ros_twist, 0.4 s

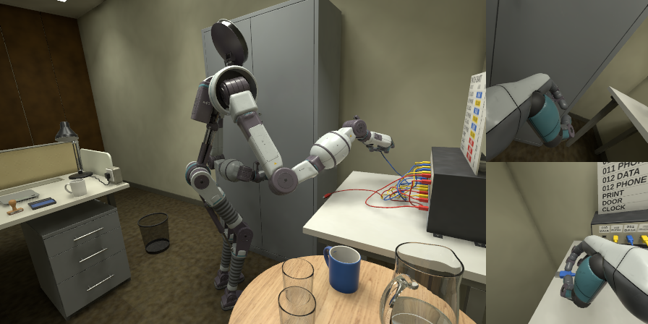R 771 -402 947, 52 47 -72, 66 -75 0, 0, tips 24 45 133, 31 73 136, 9 55 79. L 345 -118 756, 68 -54 -49, -61 -79 1, 5, tips 24 -40 133, 26 -77 135, 8 -54 93. Base. Camera -305 -1346 1251, 30 92 -24, 94 -33 -7

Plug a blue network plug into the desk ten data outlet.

right_twist: {linear: {x: 0.033, y: -0.082, z: 0.015}, angular: {x: -0.02, y: 0.00, z: -1.05}}
right_gripper: {position: 0.000}
right_thumb: {thumb_x: 0.000, thumb_y: 0.000, thumb_z: 0.000}
right_index: {index_x: 0.000, index_y: 0.000, index_z: 0.000}
right_middle: {middle_x: 0.000, middle_y: 0.000, middle_z: 0.000}
left_twist: {linear: {x: 0.000, y: 0.000, z: 0.000}, angular: {x: 0.00, y: 0.00, z: 0.00}}
left_gripper: {position: 0.005}
left_thumb: {thumb_x: 0.000, thumb_y: 0.000, thumb_z: 0.000}
left_index: {index_x: 0.000, index_y: 0.000, index_z: 0.000}
left_middle: {middle_x: 0.000, middle_y: 0.000, middle_z: 0.000}
cmd_vel: {linear: {x: 0.000, y: 0.000}, angular: {z: 0.000}}
